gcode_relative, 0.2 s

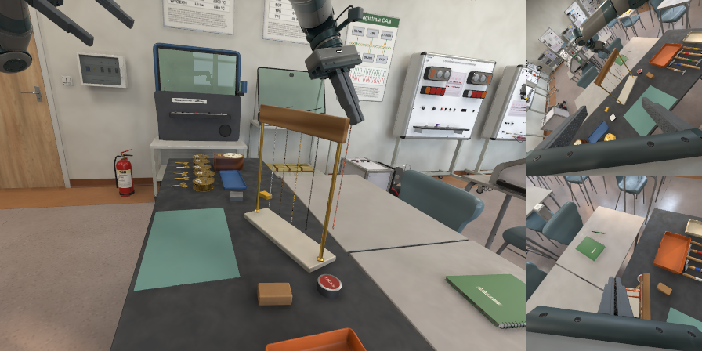R 749 -560 370, -6 -52 -85, -88 42 -20, 3. L 522 -8 528, 45 -67 -59, -88 -21 -43, 128. Camera 124 -671 424, 83 46 -33, 50 -86 7

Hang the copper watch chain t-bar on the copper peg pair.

T1 G91 G1 X-6.9 Y2.8 Z-1.8 A0.9 B2.1 C0.0 S0.3
